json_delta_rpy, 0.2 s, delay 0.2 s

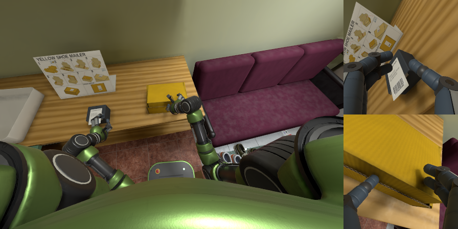R 546 -52 132, 77 4 -64, 42 -79 44, 73, tips 0 -45 146, 12 45 146, -12 46 146. L 443 374 144, 92 12 -36, -26 -48 -84, 26, tips 0 22 145, 12 -21 146, -12 -21 146. Base. Camera 122 -4 775, 45 -4 -89, -8 -100 0

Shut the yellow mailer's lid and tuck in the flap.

{"right": {"position": {"x": 0.6, "y": 0.2, "z": -7.8}, "rotation": {"roll": 6.5, "pitch": 4.1, "yaw": -1.6}, "grip": 0.55}, "left": {"position": {"x": -14.0, "y": 26.5, "z": -18.4}, "rotation": {"roll": 7.3, "pitch": 1.2, "yaw": -3.3}}}
